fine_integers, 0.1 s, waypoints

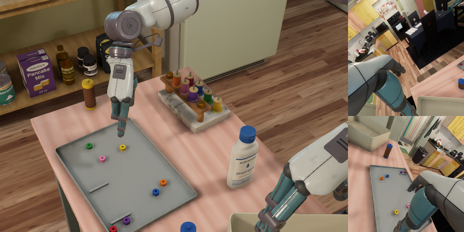R 719 -478 1011, 0 0 -100, 59 81 0, 73, tips 21 -5 154, 22 122 155, 9 54 93. L 686 158 1330, 0 0 -100, -100 0 0, 119, tips 22 14 152, 30 -130 154, 6 -130 154. Base. Camera 1052 411 1886, -35 -64 -68, -88 47 2
71911,-47766,101084,9792,29836,-29,7332,2135,-540,15351,2165,12220,15476,863,5444,9273,68601,15773,133043,-22215,22213,20,11900,2152,1355,15194,2992,-12969,15357,582,-13019,15446,0,0,0

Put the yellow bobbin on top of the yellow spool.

73089,-47662,96798,9941,29781,-33,6003,2133,495,15341,2164,11279,15465,860,5452,9274,68698,15687,133029,-22216,22217,-10,11900,2152,1355,15194,2992,-12969,15357,582,-13019,15446,-10,-31,6
